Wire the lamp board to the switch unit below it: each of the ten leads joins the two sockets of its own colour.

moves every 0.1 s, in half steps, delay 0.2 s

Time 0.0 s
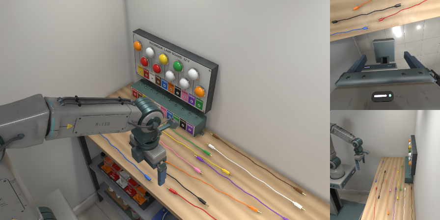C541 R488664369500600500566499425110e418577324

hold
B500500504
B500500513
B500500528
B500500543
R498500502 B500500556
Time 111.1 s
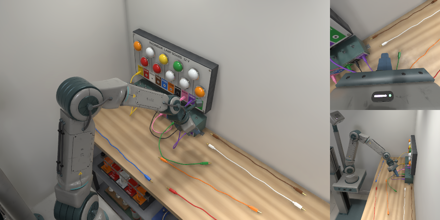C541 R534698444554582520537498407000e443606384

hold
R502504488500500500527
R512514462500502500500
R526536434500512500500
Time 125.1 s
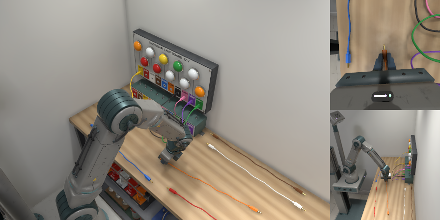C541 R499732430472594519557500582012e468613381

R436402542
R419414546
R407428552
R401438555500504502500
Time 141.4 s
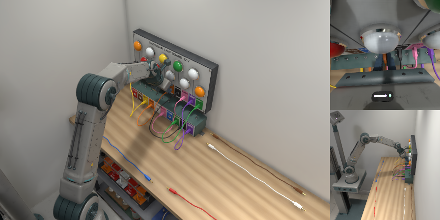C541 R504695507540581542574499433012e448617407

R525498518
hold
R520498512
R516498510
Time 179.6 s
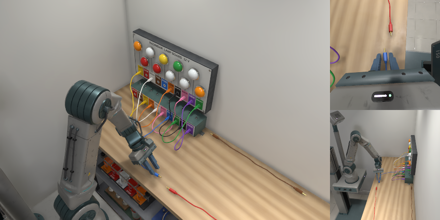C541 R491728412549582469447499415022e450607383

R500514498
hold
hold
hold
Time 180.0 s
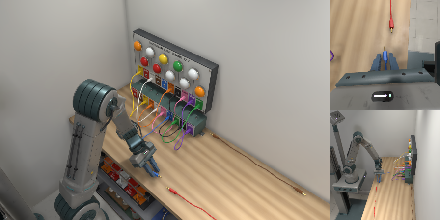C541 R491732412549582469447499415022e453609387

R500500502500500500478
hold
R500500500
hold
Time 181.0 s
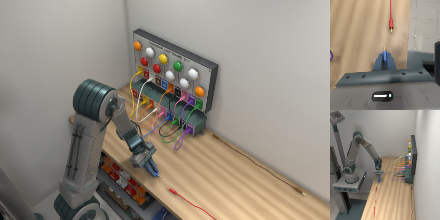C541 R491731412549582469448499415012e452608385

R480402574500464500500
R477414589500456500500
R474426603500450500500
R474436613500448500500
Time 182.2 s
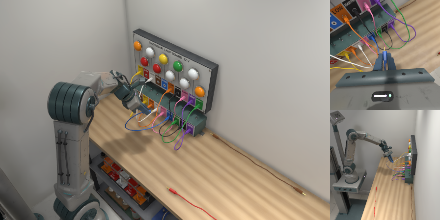C541 R481693466554582518532499405012e441604379

R527510622502458500500
R534516611502464498500
R536520591502476498500
R537520569502486500500
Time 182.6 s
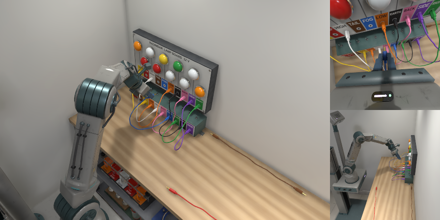C541 R485691495544582536565499424012e454611392

R531514545
R525508528
R514502513
hold
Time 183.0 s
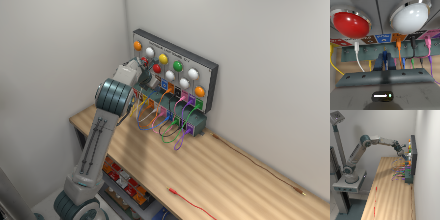C541 R492695510539582542574499433012e462619402

hold
hold
hold
R502500500
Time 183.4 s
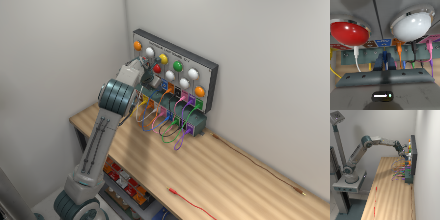C541 R493695512539582542574499433012e463620403

R503500505
R507500508
R508500510
R509500508
R509500508
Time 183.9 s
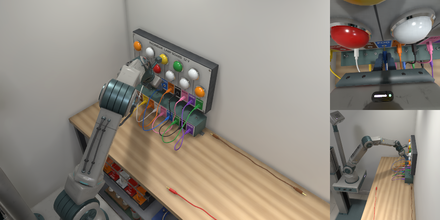C541 R494695513539582542574499433012e464621404

R509500508500500498500
R509500508
R510500510
R512500511502500498500
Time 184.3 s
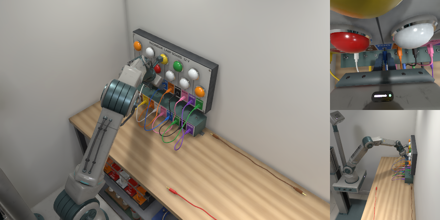C541 R495696514539582542574499433012e465622405

R512498511
R516498512505500497500e507506504
R518498514505502495500e507506504
R519498514508502493500e504504503
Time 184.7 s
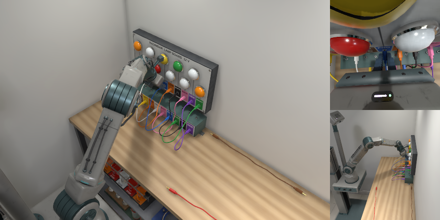C541 R496696515539582542574499433012e465623406

R521498515e499502504
R523498515507500495500e499502504
R524498513e500502502
R520498510
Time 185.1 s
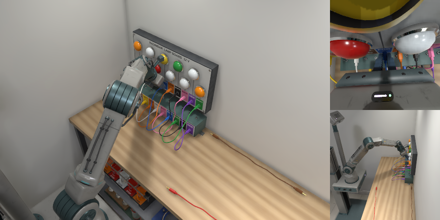C541 R497696516540581543574499433012e466624407

R516498510503502495500
R515498507503502496500
R511498504502500498500
R508498502502500498500
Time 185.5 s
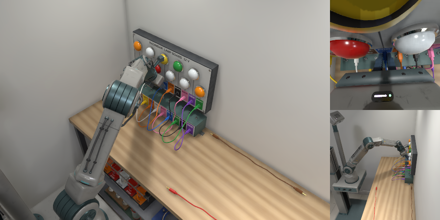C541 R497696516540581543574499433012e466624407

R504498501500500500500
R500498498498500500500
R498498498
hold
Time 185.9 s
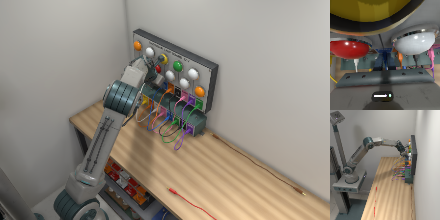C541 R497696516539581543574499433012e466624406

hold
R498500498498500500515
hold
hold
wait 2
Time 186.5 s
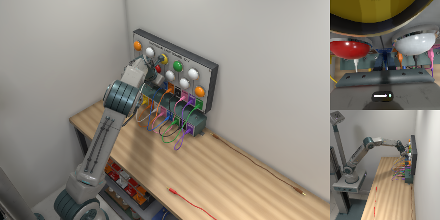C541 R497696516540582542574498433012e466624407

hold
R500498498
hold
R501490486
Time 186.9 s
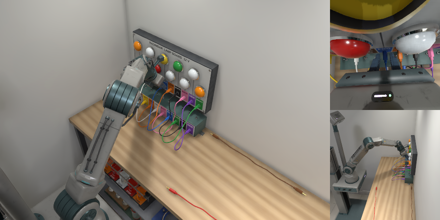C541 R497696516540582542574498433027e466624407

R499474465
R512458435
R537454410500502502500
R563462397497502504500
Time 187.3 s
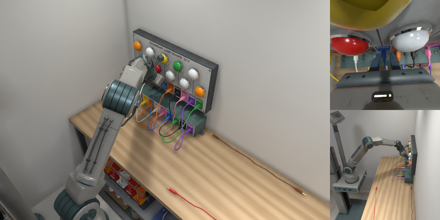C541 R497694513540582542575498433027e465622404

R579474396497500504500e511468417
R587486400495500505500
R594496403495500505500
R597504408495500505473
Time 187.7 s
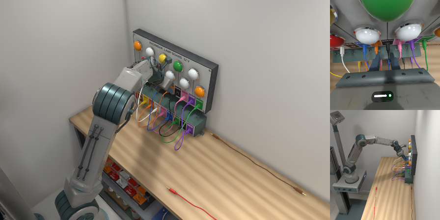C541 R507686493539583541574499433027e464613387

R601512411493500505500
R602522413492500507500
R603530418492500507500e555522461
R604540422492500507500
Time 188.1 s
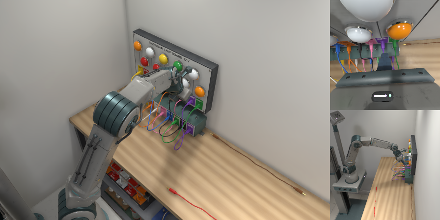C541 R526686474536585538574499433000e469611375

R605548428493500505500
R603558436495500505500
R600566443495500505500
R600578454495502505500
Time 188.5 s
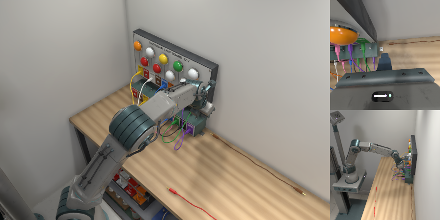C541 R546694458531589533574499433000e481617368

R595588467495502503500e576568500
R583594483
R568592496498500500500
R547580508
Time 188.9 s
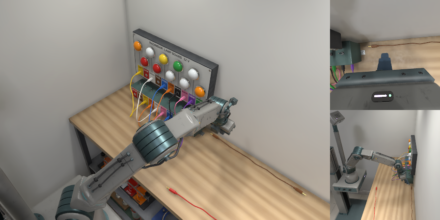C541 R564707448529591530574499433000e495628367

R531564517
R518540512
R507518508500500500500
hold
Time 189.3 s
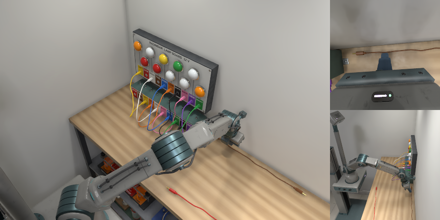C541 R577726448528592529574498433000e505640370

hold
hold
R507506508
R513514515
R515520517
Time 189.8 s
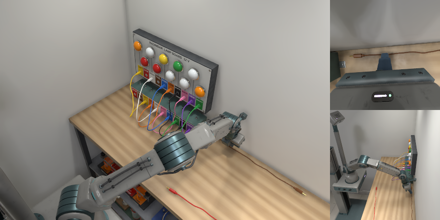C541 R578728449528592529574498433000e506642372

R510520512
R505518505
R502516502
R500510500
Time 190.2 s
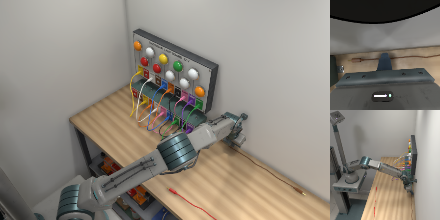C541 R580731452528592529574498433000e508646374

hold
R495502493
R488500487
R480500477
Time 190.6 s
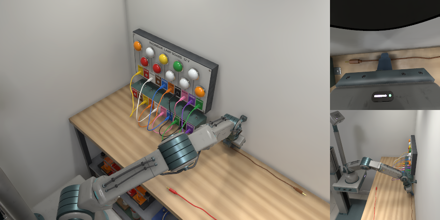C541 R581734452528592529574498433000e509647375

R474500470
R467500462
R462500457e481466463
R458500454
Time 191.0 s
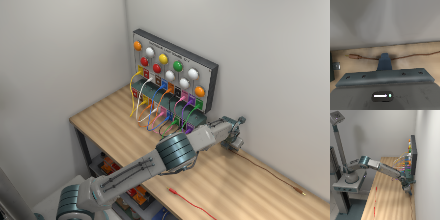C541 R577734448528591529574498433000e507643372

R458500454
R458500456
R462500457
R469500463
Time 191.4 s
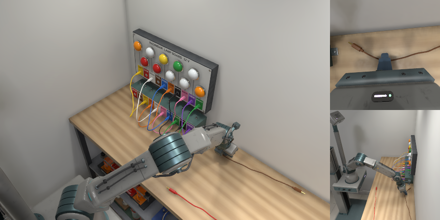C541 R569734440528591529574498433000e502636365

R475498472
R487488485
R495476497500500500527
R497462504
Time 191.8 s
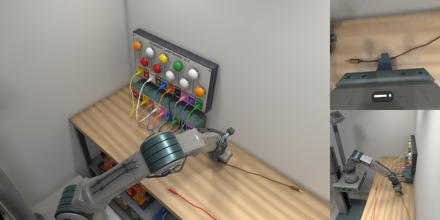C541 R563734432528591529574499433000e498630361

R495456505
R495466503
hold
hold
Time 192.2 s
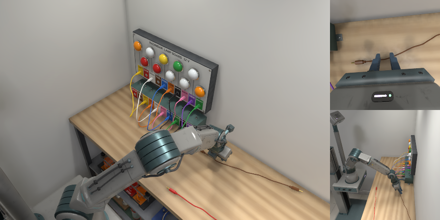C541 R562728432528591529574499433027e495627359

hold
hold
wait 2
R496476501500498500500
R487452501500492500500
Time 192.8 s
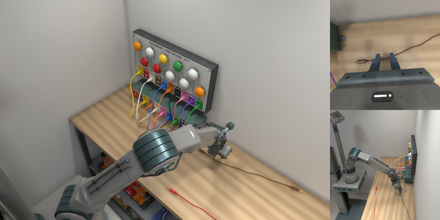C541 R561725432528591529574499433027e494626359

R477448503498472502500e496496460
R470466506498452502500
R470486508498440502500
R467494511498438502500
